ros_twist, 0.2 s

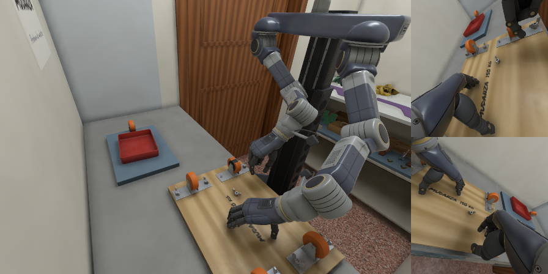R 470 187 81, 1 1 -100, 93 -37 0, 18, tips 15 24 124, 15 70 126, 6 43 74, -10 40 66, -22 39 59. L 617 304 32, 3 -2 -100, -48 88 -3, 96, tips 16 11 122, 21 -106 124, 4 -107 125, -13 -107 122, -28 -104 102. Base. Camera 929 487 539, -50 -68 -54, -81 58 3

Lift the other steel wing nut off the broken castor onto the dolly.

right_twist: {linear: {x: -0.068, y: -0.061, z: 0.000}, angular: {x: -0.01, y: 0.01, z: -0.70}}
right_gripper: {position: 0.018}
right_thumb: {thumb_x: 0.000, thumb_y: 0.000, thumb_z: 0.000}
right_index: {index_x: 0.000, index_y: 0.000, index_z: 0.000}
right_middle: {middle_x: 0.000, middle_y: 0.000, middle_z: 0.000}
right_ring: {ring_x: 0.000, ring_y: 0.000, ring_z: 0.000}
right_little: {little_x: 0.000, little_y: 0.000, little_z: 0.000}
left_twist: {linear: {x: 0.000, y: 0.000, z: 0.000}, angular: {x: 0.00, y: 0.00, z: 0.00}}
left_gripper: {position: 0.096}
left_thumb: {thumb_x: 0.000, thumb_y: 0.000, thumb_z: 0.000}
left_index: {index_x: 0.000, index_y: 0.000, index_z: 0.000}
left_middle: {middle_x: 0.000, middle_y: 0.000, middle_z: 0.000}
left_ring: {ring_x: 0.000, ring_y: 0.000, ring_z: 0.000}
left_little: {little_x: 0.000, little_y: 0.000, little_z: 0.000}
cmd_vel: {linear: {x: 0.000, y: 0.000}, angular: {z: 0.00}}
